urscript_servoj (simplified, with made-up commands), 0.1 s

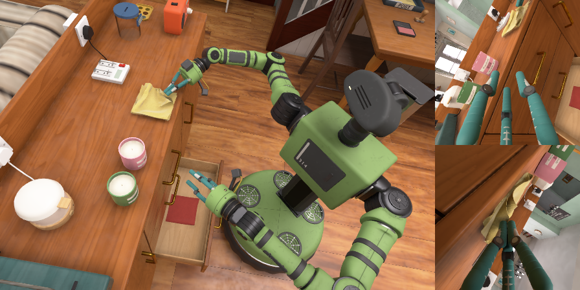R joints 107 133 -95 112 124 -41 -13, 355 -555 618, 94 11 -33, 7 88 47, 2. L joints 86 20 -89 100 98 -12 143, 472 -201 626, 13 -97 -21, -91 -4 -41, 34. Torso joints 455. Camera 713 75 1383, -41 -37 -83, -79 59 13
right: servoj([1.8669, 2.3179, -1.6563, 1.9581, 2.1568, -0.7136, -0.2332])
right: rq_move(249)
left: servoj([1.4969, 0.3491, -1.5619, 1.7371, 1.7060, -0.2146, 2.4948])
left: rq_move(169)
set_torso([0.455])

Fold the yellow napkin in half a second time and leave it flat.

right: servoj([1.6354, 2.3368, -1.5243, 2.0704, 1.9945, -0.6072, 0.0584])
right: rq_move(255)
left: servoj([1.4959, 0.3486, -1.5609, 1.7360, 1.7073, -0.2157, 2.4928])
